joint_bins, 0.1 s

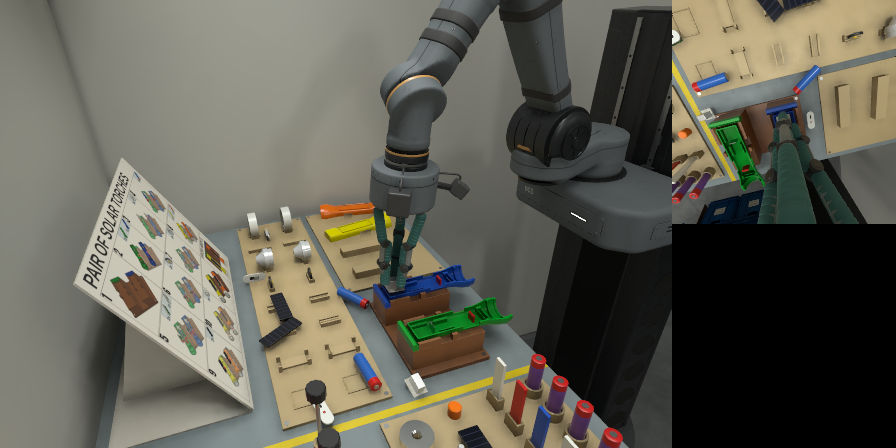R joints -19 11 15 127 -12 38 -29, 510 85 889, 8 -1 -100, 48 -88 5, 15. Torso joints 702. Base. Camera 768 640 1324, -25 -84 -48, -95 31 -6

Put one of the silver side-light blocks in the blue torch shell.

128 128 128 129 128 127 129 21 128 128 128 128
